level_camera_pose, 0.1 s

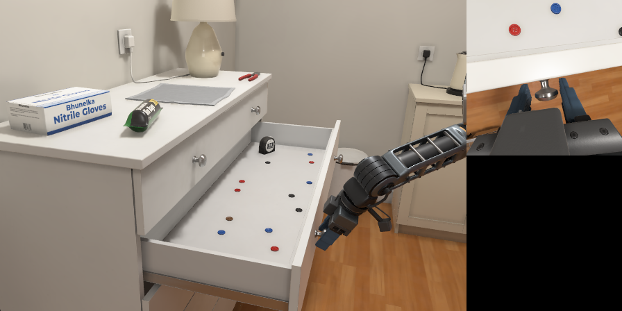R 234 536 909, -35 87 34, 29 -25 92, 47. Camera 1227, 1 34 94, 100 -2 0
R559634477465587534529475592047

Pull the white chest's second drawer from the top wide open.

R559634477465587534529475592087
